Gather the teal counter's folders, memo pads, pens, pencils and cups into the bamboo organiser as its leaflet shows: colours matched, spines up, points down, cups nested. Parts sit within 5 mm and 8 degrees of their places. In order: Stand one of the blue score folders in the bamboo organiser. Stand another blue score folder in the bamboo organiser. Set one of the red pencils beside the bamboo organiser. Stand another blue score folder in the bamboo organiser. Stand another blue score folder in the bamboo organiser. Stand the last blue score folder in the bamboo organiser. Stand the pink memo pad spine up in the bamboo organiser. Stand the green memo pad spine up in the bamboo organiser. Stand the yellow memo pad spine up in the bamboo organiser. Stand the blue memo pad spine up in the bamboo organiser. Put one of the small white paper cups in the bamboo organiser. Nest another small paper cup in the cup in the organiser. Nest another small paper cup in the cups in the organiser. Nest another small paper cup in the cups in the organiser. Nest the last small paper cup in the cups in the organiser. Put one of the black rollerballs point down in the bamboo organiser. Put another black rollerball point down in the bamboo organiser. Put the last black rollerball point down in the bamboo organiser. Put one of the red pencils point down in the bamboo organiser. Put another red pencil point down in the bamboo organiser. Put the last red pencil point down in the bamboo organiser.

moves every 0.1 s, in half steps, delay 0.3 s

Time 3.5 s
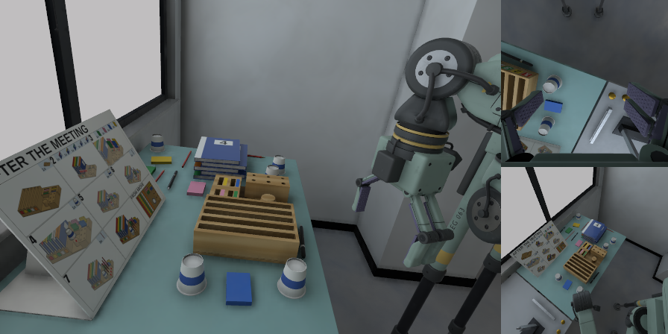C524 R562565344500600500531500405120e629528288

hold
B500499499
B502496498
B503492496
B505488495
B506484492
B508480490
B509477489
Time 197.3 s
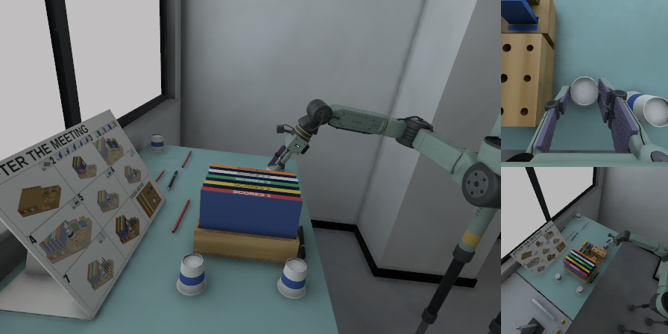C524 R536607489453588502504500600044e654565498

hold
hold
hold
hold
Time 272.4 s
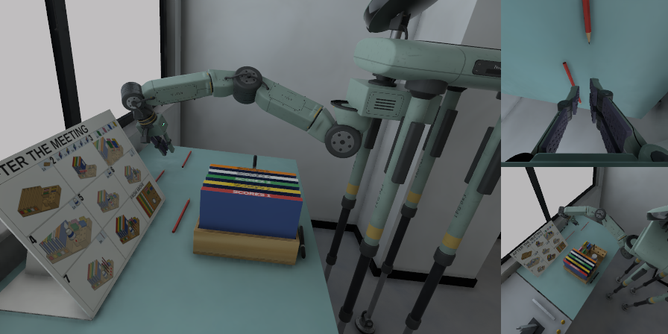C524 R433605506528584547404521521017e504540501

R464498482506544539500
R470500481504546538500
R476502482501548536500
R480502480499550535500
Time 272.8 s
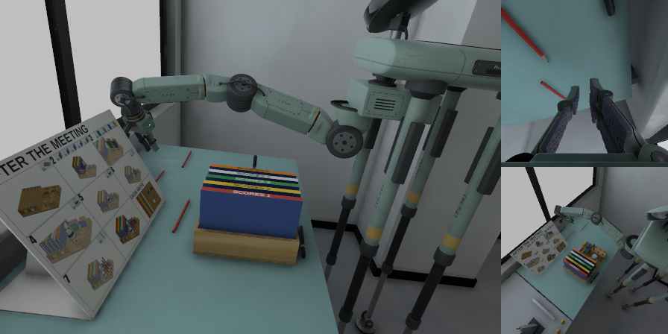C524 R421603502517586548413490549017e500545492

R481502481497550534500
R484502480498550532500
R487502482498550529500
R490502482497552531500
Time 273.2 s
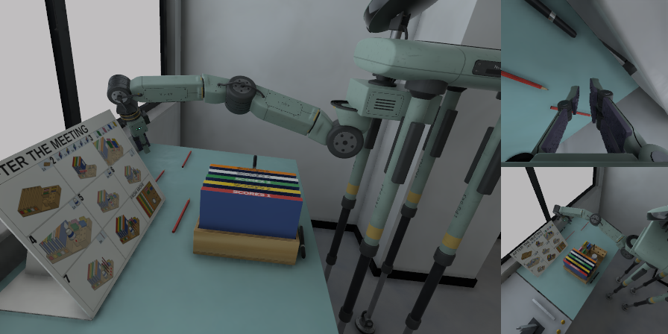C524 R416603498510590543441471575017e499546489

R490502482495552530500
R492502483494552527500
R491502480493552526500
R493502481491552525500
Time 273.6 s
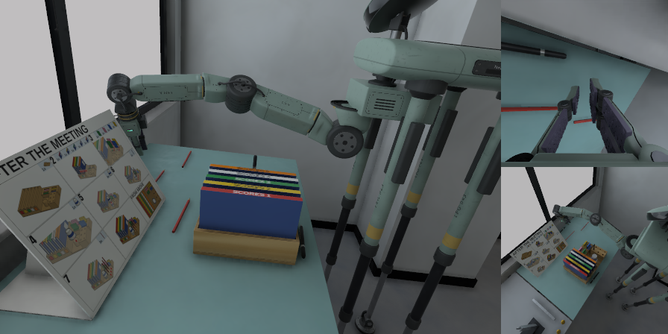C524 R414604494505592538480463591016e499546489

R494502484491554525500
R493502486489554524500
R494502484488554523500e503500521
R494500484486554522500
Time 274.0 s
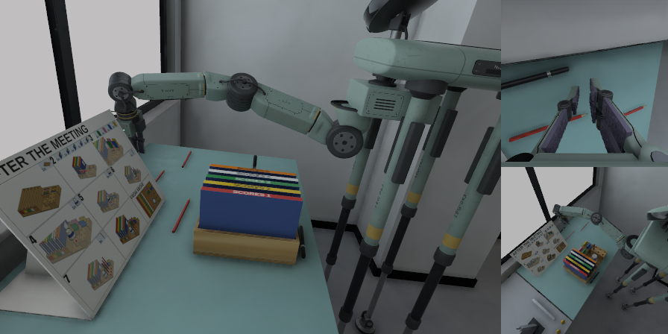C524 R412604491501595532523469592017e500544491

R494502484484554521500
R494502484483556520500
R495502485481556519500
R493500486481554519500
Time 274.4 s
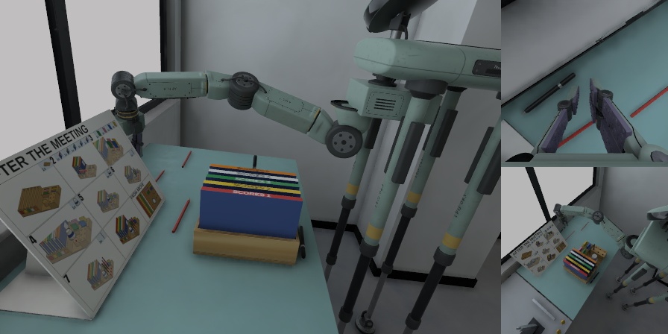C524 R411604487496597524561483578016e501544494

R491498487479552515500
R494500487477552514500
R495500490477548514500
R495498490478542512500
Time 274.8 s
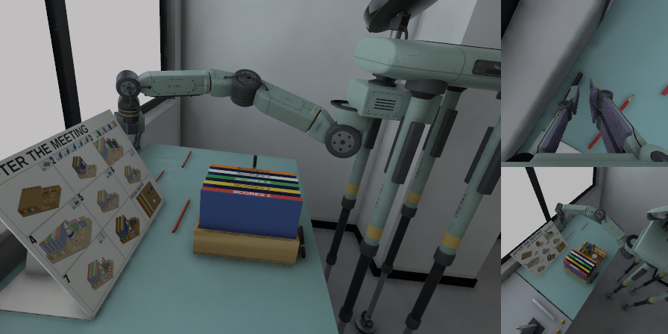C524 R409604484490599513588502548016e502542499

R495498492482532510500
R496500495487522506500
hold
hold
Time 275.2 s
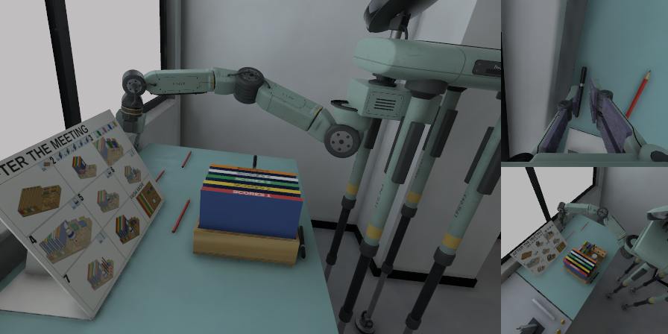C524 R408604482484599502598516515017e505541505

hold
R496518500500504500500
R494536498500508500500
R491552499500508500500
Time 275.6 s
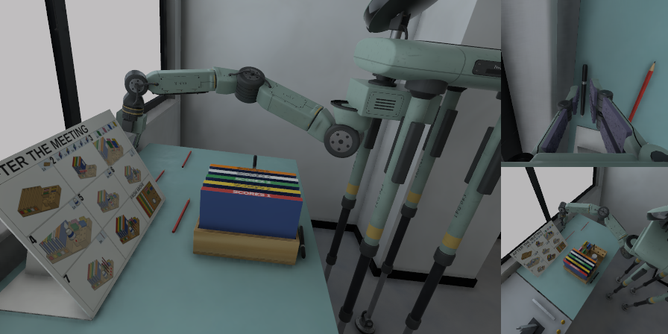C524 R408604481482598499598518508016e506540507

R490554501
R491548499500502500500
R494534498
R496516500
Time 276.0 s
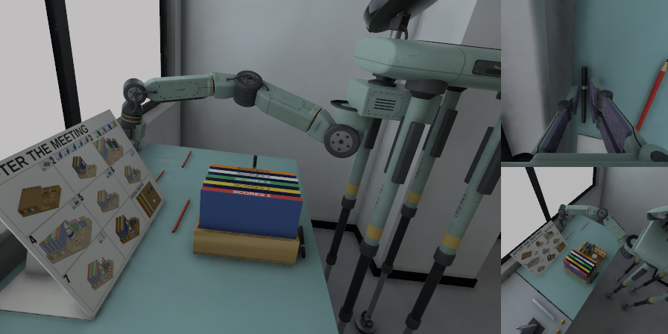C524 R406612481482598500598518504017e504543506

hold
R499506502500500500490
hold
hold
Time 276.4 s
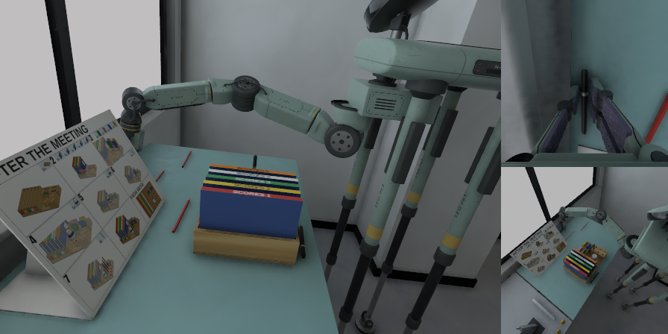C524 R405617481482598499598518503017e503548505

hold
hold
hold
hold
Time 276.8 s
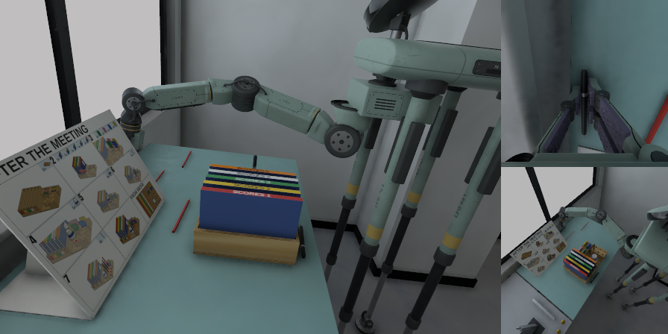C524 R405618481482598499598518503010e503548505

hold
R500490500500498500500
R503478499498490499500
R509474501498474496500
R515478503500458493500
R519484503501446491500
R521486501501442491500
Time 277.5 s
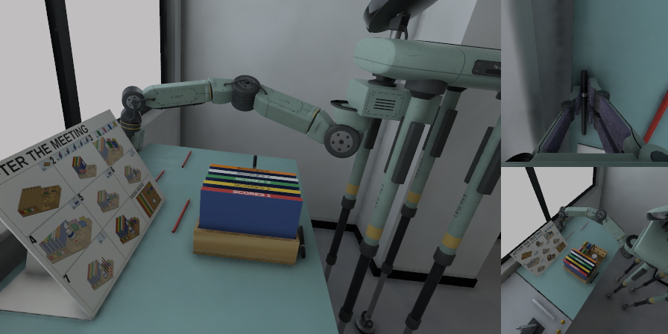C524 R405616481483598499598517506010e503547505

R521488504503442492500
R523488505505442496500
R526490505507440497500
R526490505508442495500
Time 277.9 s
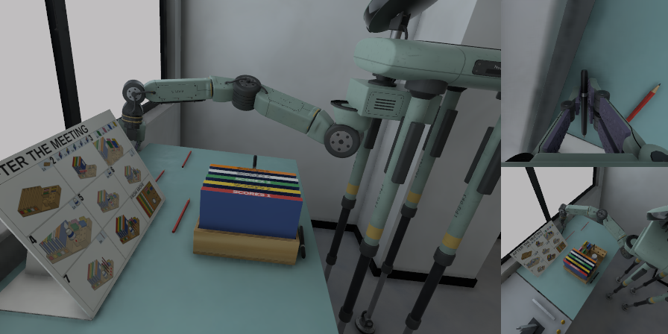C524 R409612481490599494591512540010e503547507

R524492503509442497500
R525494506508444498500
R526496507509444501500
R529496507509442501500
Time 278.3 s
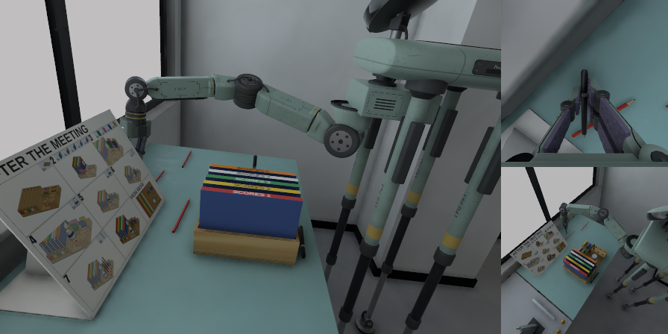C524 R414610482495600495566507575010e505546509

R530494505509442501500
R530496505508442503500e525474528
R532496506508442505500e528476534
R533496507507442507500e533478540
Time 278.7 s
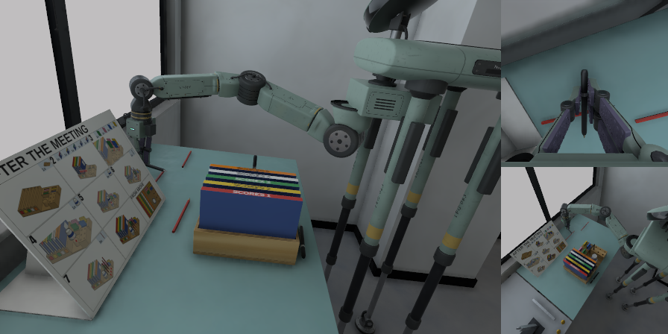C524 R420609484496600500529501596010e508543514

R534496505506442506500e536488544
R536496507505442508500e535506553
R539496506503442509500e539512558
R539496506503444509500e542506553
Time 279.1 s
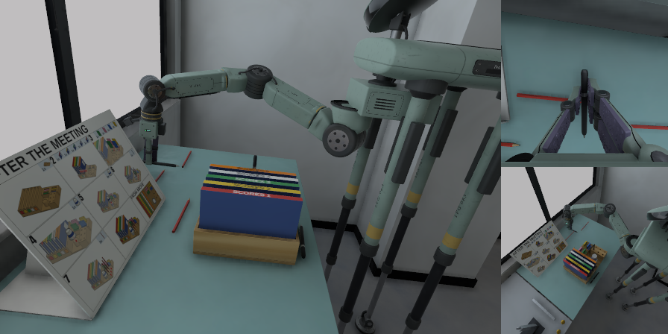C524 R426608485491600504487495599010e514538521

R542496505503442509500
R543494504502440511500
R544494502501442510500
R547494504501442510500
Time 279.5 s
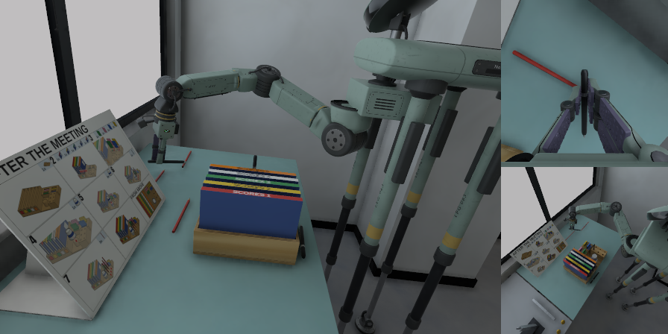C524 R434607486483599502448489585010e522539532

R550492504499442509500
R553490503499442509500
R554490501497442508500
R558488502496442507500
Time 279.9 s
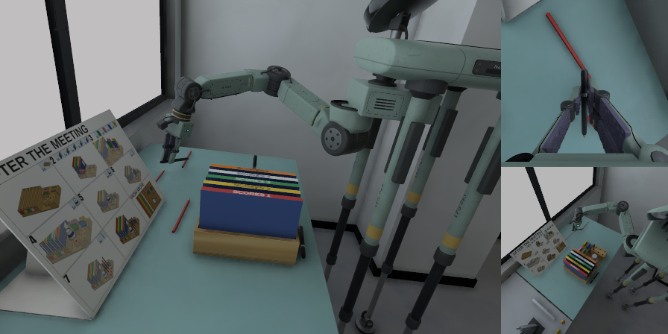C524 R444606487475597495418482555010e533540543

R562484499493442503500
R568480498492440497500
R571478496487442491500
R574474495483444486500
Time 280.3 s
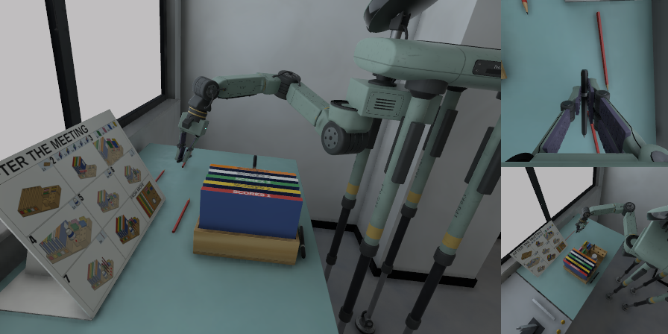C524 R455603487474595482404477517010e545544552

R578470493479448482500
R578466490475452477500
R580464487468456472500e500530504
R578462486465460470500e496528502
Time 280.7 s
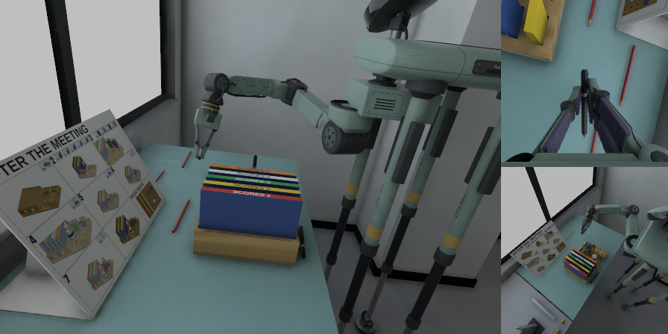C524 R470598487488593465405479478010e553552558

R577458483461466468500e494534501
R581456478459472464500e496546502
R580454475456482462500e506552506
R582450469454490461500e519554507
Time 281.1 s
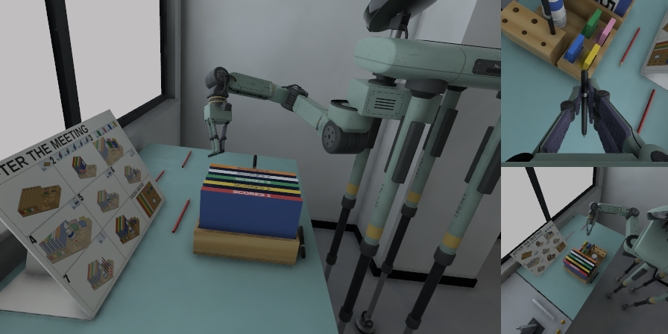C524 R487591485517583447413487452010e554558559

R582454465454500461500e540564512
R578458460454510461500e559580512
R572468458457520463500e574596507
R565484454459528467500e596600502
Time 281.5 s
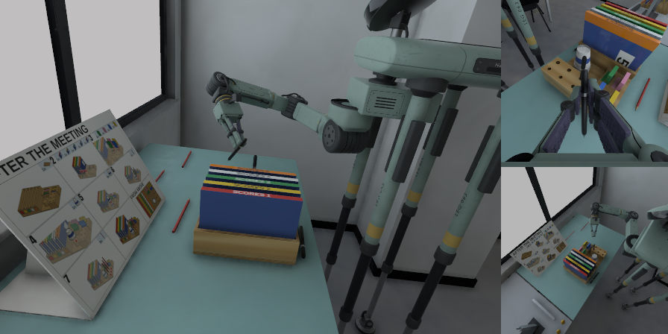C524 R504581479543556429418491443010e557568561

R555500455463534472500
R546512458468536479500
R530518467478528486500
R518518476487520491500
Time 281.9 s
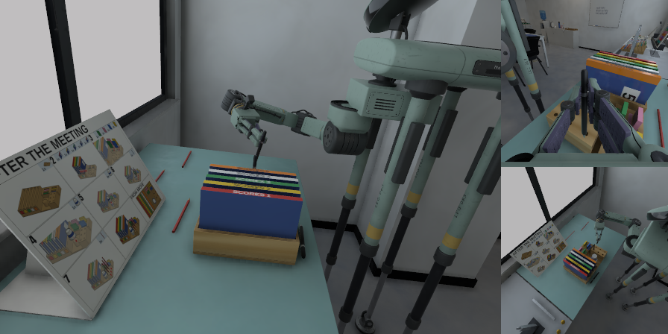C524 R520575470542520411410496457010e572586563

R508512488495510497500
hold
hold
hold
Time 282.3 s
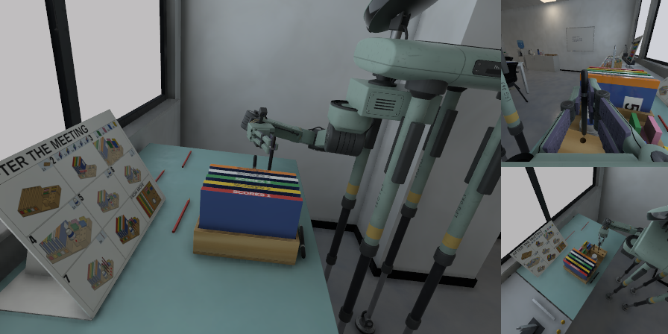C524 R527577463524501403403500476010e592601559

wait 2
R499502502
hold
R500502500
hold
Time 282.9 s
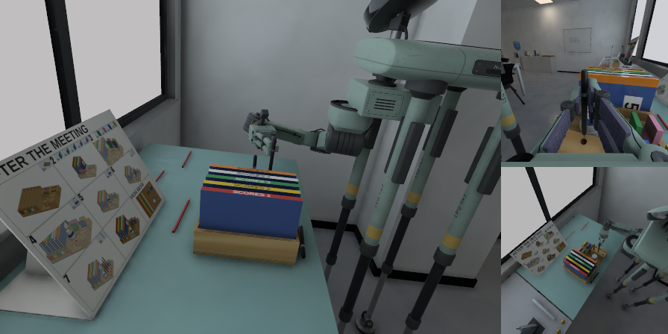C524 R527578463522500402402500478010e593602558

hold
Re502492504
Re503474509
Re505458515
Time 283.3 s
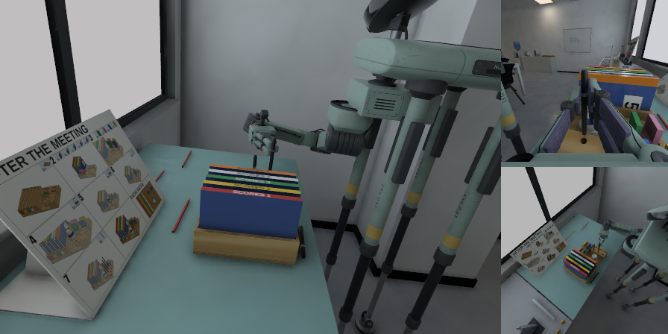C524 R527578463522500402402500478010e593602558

Re504450517
hold
hold
hold
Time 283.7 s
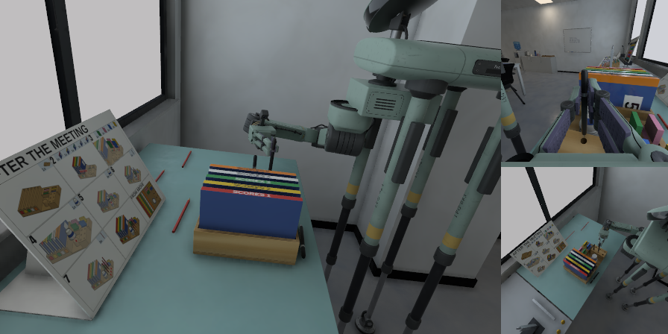C524 R527578463522500402402500478010e594597560

R502508501
R502516501
R502522501
R502524501e506502499
R500532500
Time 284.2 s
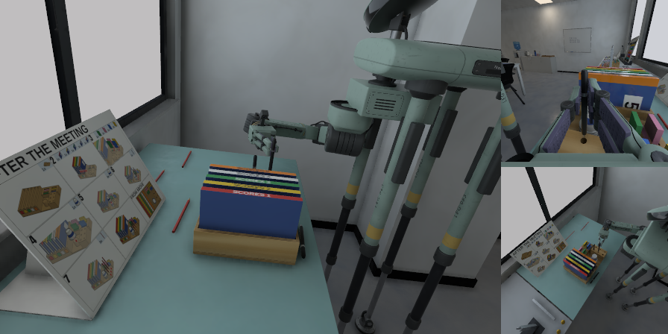C524 R527579463522500402402500478010e594594561

R499538502
R499538502
R500538500
R500530500
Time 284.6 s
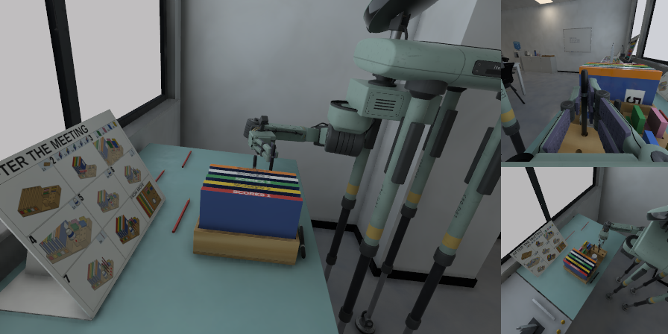C524 R528585463522500402402500478010e596595561

R500522500503500499510
R500512500
R500504500500500500500
hold
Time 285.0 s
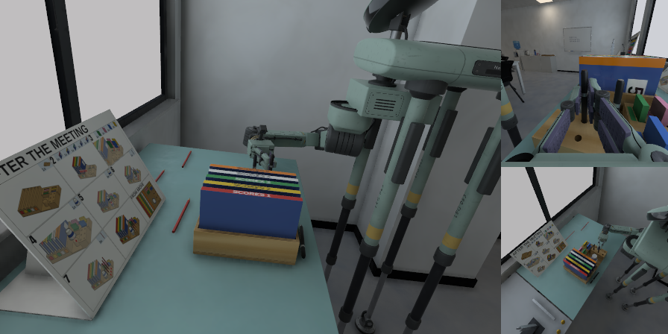C524 R527592463522499402402500478010e597599559

hold
hold
R496498517
R494490532
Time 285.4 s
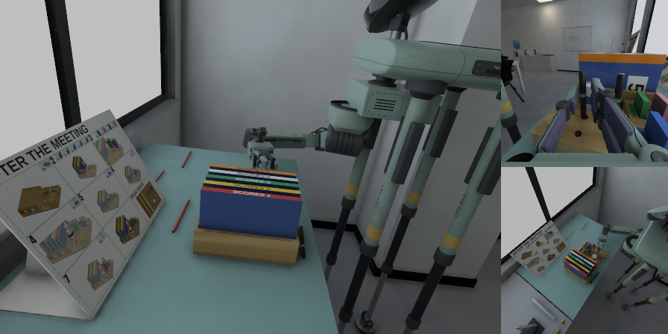C524 R527594463522500402402500478020e597599559

R492468531e505478508
R494444520e495468511
R499426509e492464512
R501420503e492466512
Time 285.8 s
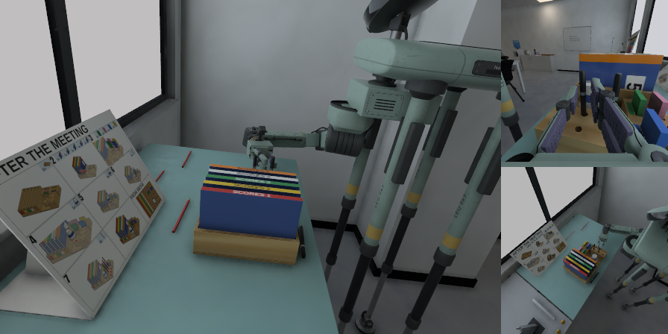C524 R527593467522500402402500478020e597599559

R501432498
R498454499
R500476500
hold
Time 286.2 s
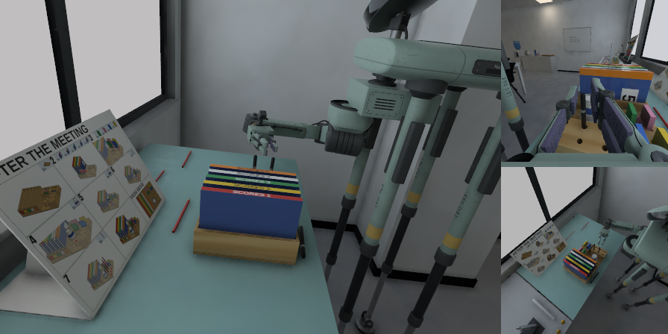C524 R526579469522501402402500478020e596591562

R500500500
hold
hold
B496503500
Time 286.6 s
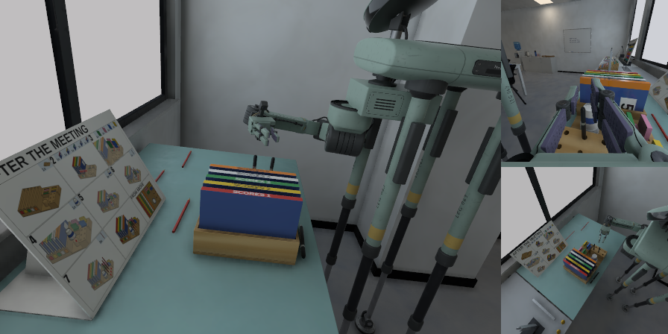C524 R526572469522500402402500478020e595589562

B489509500
B481516501
B473522501
B466527501
